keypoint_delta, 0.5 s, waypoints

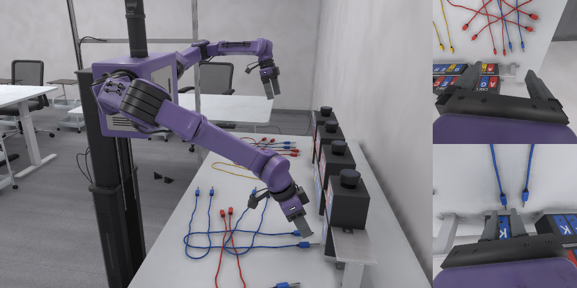R 227 532 725, 47 88 2, -5 0 100, 26. L 255 331 1443, 26 96 -13, 44 0 90, 94. Base. Camera 1446, -1 37 93, 100 1 0

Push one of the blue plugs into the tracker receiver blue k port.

R500544501500499505501499496 L500500500 B500500500
